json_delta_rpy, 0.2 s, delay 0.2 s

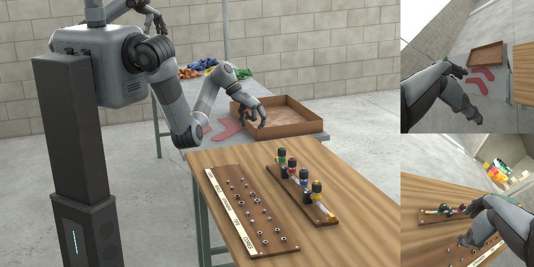R 487 -297 223, 0 -1 -100, 12 -99 1, 55, tips 17 11 123, 27 83 124, 6 83 124, -13 40 66. L 560 230 530, 0 0 -100, -100 0 0, 96, tips 17 13 122, 29 -106 123, 6 -107 125, -18 -107 121. Base. Camera -1036 -1279 841, 73 59 -34, 61 -79 -7

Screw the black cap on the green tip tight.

{"right": {"position": {"x": -1.1, "y": 0.7, "z": 0.8}, "rotation": {"roll": -0.1, "pitch": 0.0, "yaw": 0.6}, "grip": 0.61}}
